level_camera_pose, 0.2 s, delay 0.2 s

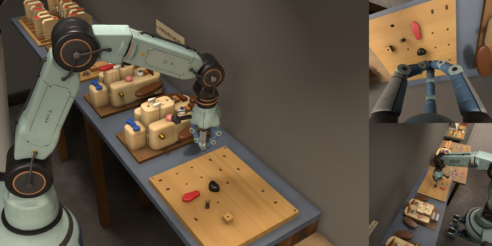R 73 806 984, 1 100 0, 17 0 98, 3, tips 0 -10 146, 8 4 146, -8 5 146. Base. Camera 957, 1 59 80, 100 -2 0
R518701496501600500517500598003t500500500i500500500m500500500 B500500500

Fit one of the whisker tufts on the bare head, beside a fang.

R508691516500600500517500598000t500510495i487493492m513492492
